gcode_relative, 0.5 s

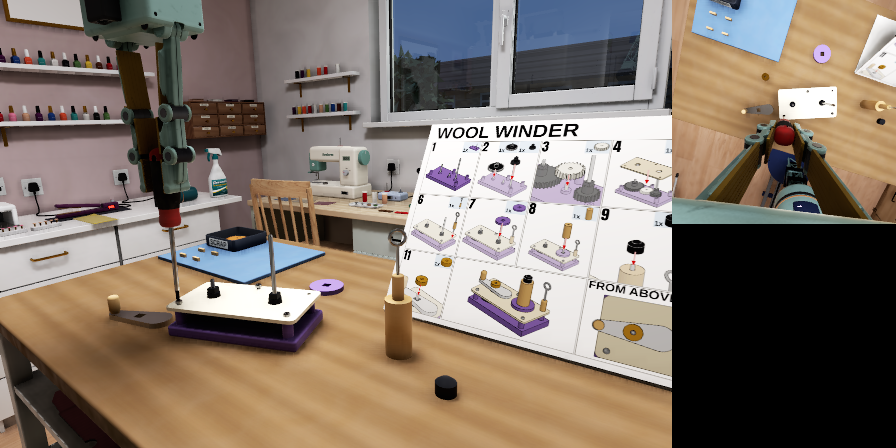R 577 171 221, 0 0 -100, 0 -100 0, 31. Base. Camera 208 -296 270, 84 49 -22, 50 -87 -4

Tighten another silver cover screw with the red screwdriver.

G91 G1 X-1.4 Y1.9 Z0.0 A0.0 B-0.2 C43.8 S0.0
